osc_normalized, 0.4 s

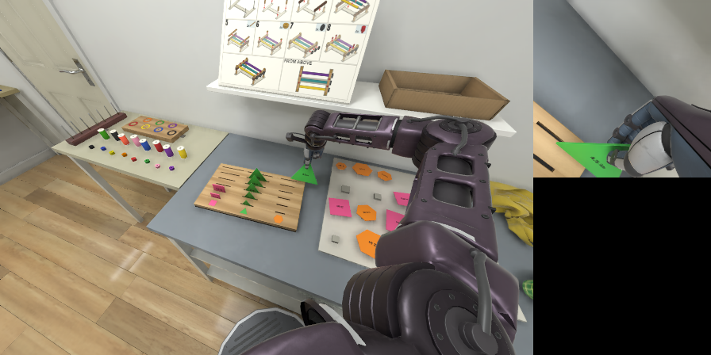R 480 -402 106, -19 14 -97, 69 -68 -24, 0, tips 13 31 104, 20 43 105, 5 43 105, -8 35 49, -18 34 44. Base. Head -28 47. Camera 121 -41 558, 60 -32 -73, -47 -88 0

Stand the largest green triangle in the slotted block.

[0.461, 0.409, -0.017, -0.022, 0.018, 0.067, 1.00, -0.001, -0.011, 0.007, -0.003, 0.007, 0.005, 0.000, 0.000, 0.000, 0.001, 0.001, 0.006, 0.000, 0.000, 0.000, 0.000, 0.000, 0.000, 0.000, 0.000]
